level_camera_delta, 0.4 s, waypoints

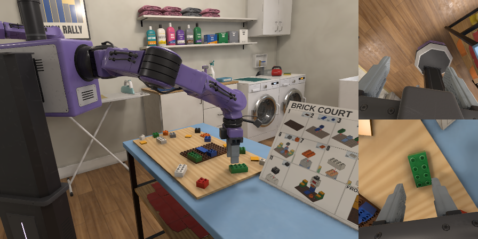R 177 376 786, 0 100 0, 4 0 -100, 46. L -667 56 1323, 0 100 0, 97 0 -24, 94. Camera 444, -2 27 96, 100 6 0

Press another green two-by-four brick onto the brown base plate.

R511507492500494500500 L500500500
